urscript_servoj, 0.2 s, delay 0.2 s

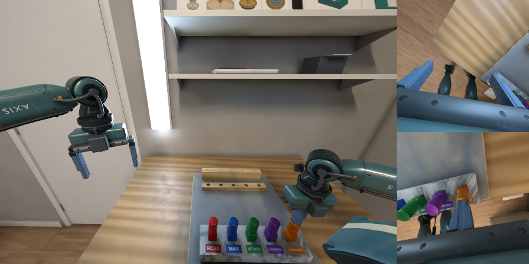R joints 80 113 -86 137 -91 84 -131, 230 -420 139, 1 -1 -100, -42 -91 0, 0. L joints 110 19 -91 79 -72 99 -119, 490 64 305, 0 0 -100, 0 -100 0, 110. Torso joints 433. Base. Camera 112 -35 547, 84 -38 -40, -41 -91 0
servoj([1.4010, 1.9728, -1.4973, 2.3826, -1.5943, 1.4617, -2.2909]) # right
rq_move(255) # right
servoj([1.9212, 0.3318, -1.5936, 1.3758, -1.2614, 1.7229, -2.0777]) # left
rq_move(0) # left
set_torso([0.433])
set_base([0.000, 0.000, 0.0000])

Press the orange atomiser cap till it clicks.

servoj([1.4008, 1.9735, -1.4795, 2.3837, -1.5726, 1.4772, -2.2919]) # right
servoj([1.9243, 0.3320, -1.5919, 1.3739, -1.2592, 1.7263, -2.0788]) # left
set_torso([0.432])
